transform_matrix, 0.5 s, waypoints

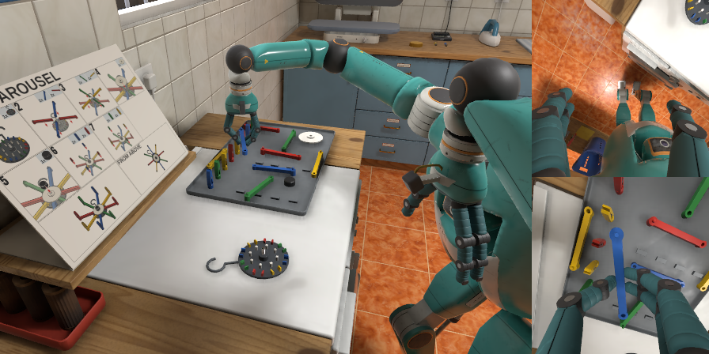R 524 -473 103, -1 -5 -100, -99 15 0, 6, tips 0 -12 144, 12 11 146, -12 12 146. L 346 136 206, 0 0 -100, 0 -100 0, 126, tips 0 75 145, 12 -74 147, -12 -74 147. Base. Camera 707 483 589, -22 -82 -54, -97 26 -1
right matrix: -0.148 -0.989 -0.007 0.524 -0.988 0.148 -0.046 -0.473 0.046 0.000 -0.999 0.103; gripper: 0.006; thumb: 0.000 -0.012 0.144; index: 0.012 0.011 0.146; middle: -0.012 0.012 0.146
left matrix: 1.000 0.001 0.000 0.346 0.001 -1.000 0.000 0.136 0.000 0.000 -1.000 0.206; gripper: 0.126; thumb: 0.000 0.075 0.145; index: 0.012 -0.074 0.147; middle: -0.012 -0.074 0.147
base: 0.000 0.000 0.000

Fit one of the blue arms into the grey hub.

right matrix: 0.368 -0.930 0.009 0.570 -0.929 -0.368 -0.021 -0.342 0.023 -0.001 -1.000 0.084; gripper: 0.000; thumb: 0.000 0.006 0.135; index: 0.012 -0.004 0.139; middle: -0.012 -0.002 0.140
left matrix: 1.000 0.001 0.000 0.346 0.001 -1.000 -0.001 0.136 0.000 0.001 -1.000 0.206
